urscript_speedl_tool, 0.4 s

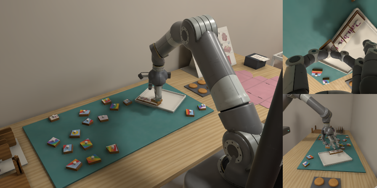R 87 717 1187, 0 100 8, -5 -8 100, 5, tips 0 -17 158, 30 100 175, 0 11 160, -30 100 175. Base. Camera 806, 0 51 86, 100 0 0

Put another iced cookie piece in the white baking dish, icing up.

speedl(in_tool([-0.079, 0.043, 0.048, 0.01, 0.05, -0.45]), a=5)
rq_move(255)
set_thumb([0.000, 0.000, 0.000])
set_index([0.000, 0.000, 0.000])
set_middle([0.000, 0.000, 0.000])
set_ring([0.000, 0.000, 0.000])
set_base([0.000, 0.000, 0.000])
